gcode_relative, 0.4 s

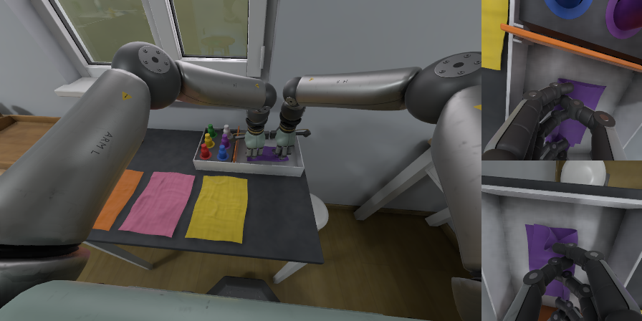R 661 -119 48, 12 1 -99, -98 -18 -12, 0, tips 0 9 139, 23 -5 141, 0 20 147, -23 -13 140. L 641 -3 46, 12 2 -99, 98 17 12, 0, tips 0 6 139, 23 8 141, 0 -3 148, -23 12 140. Base. Head 5 48. Camera 135 6 570, 66 6 -75, 9 -100 0

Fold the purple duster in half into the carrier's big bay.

T1 G91 G1 X-3.0 Y0.7 Z-8.5 A-0.1 B1.2 C-0.6 S0.0
T2 G91 G1 X-1.6 Y-0.4 Z-8.5 A-0.1 B0.9 C-0.6 S0.0
